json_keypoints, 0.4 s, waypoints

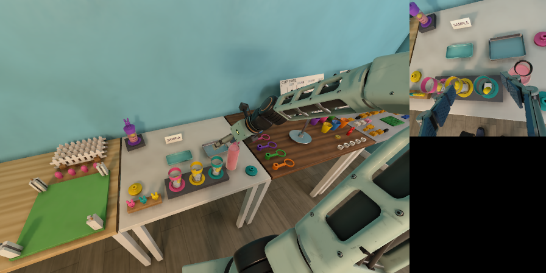R 488 -42 255, 44 35 -83, 44 -89 -14, 90. Base. Camera 3 122 740, 74 -12 -66, -16 -99 0
{"arm": {"points": [435.2, -84.0, 354.7, 464.0, 6.5, 263.0, 512.2, -91.0, 247.6]}, "base": [0.0, 0.0, 0.000]}

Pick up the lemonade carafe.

{"arm": {"points": [415.4, -176.8, 324.5, 454.5, -76.2, 248.6, 517.8, -165.7, 242.0]}, "base": [0.0, 0.2, 0.000]}
